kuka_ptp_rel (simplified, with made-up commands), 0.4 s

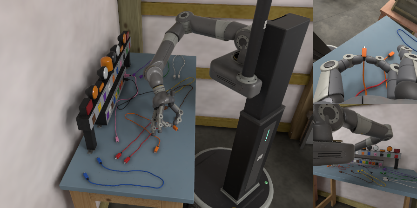R joints -3 90 67 112 -58 55 -19, 102 442 910, -76 15 -63, 7 99 15, 6, tips 0 -17 158, 30 98 175, 0 12 160, -30 101 174. Torso joints 866. Base. Camera -620 1118 1778, 63 -50 -60, -62 -78 0

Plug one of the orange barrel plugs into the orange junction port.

PTP_REL {A1 16.24, A2 -3.99, A3 -1.60, A4 8.72, A5 0.35, A6 -16.87, A7 18.47}
GRIP(0.0)
SET_thumb({thumb_x 0.0, thumb_y 1.0, thumb_z -0.4})
SET_index({index_x 0.0, index_y -2.3, index_z 0.8})
SET_middle({middle_x 0.0, middle_y -1.5, middle_z -0.4})
SET_ring({ring_x 0.0, ring_y -3.2, ring_z 1.1})
SET_torso({t1 2.5})
